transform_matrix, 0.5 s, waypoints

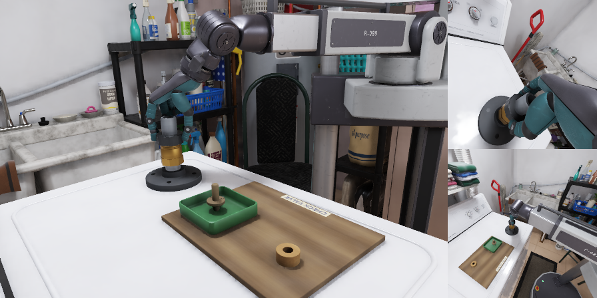R 438 -535 106, 2 0 -100, -6 -100 0, 52, tips 16 14 122, 24 81 123, 6 81 123, -8 28 68, -17 30 59. Camera 1085 -270 287, -93 -21 -30, -21 98 -4
matrix: 0.998 -0.055 0.021 0.438 -0.055 -0.998 0.002 -0.535 0.021 -0.003 -1.000 0.106; gripper: 0.052; thumb: 0.016 0.014 0.122; index: 0.024 0.081 0.123; middle: 0.006 0.081 0.123; ring: -0.008 0.028 0.068; little: -0.017 0.030 0.059

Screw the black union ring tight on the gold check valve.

matrix: 0.396 -0.918 0.009 0.437 -0.918 -0.396 -0.002 -0.536 0.005 -0.008 -1.000 0.104; gripper: 0.037; thumb: 0.015 0.031 0.119; index: 0.023 0.071 0.122; middle: 0.006 0.070 0.121; ring: -0.008 0.028 0.064; little: -0.016 0.031 0.058
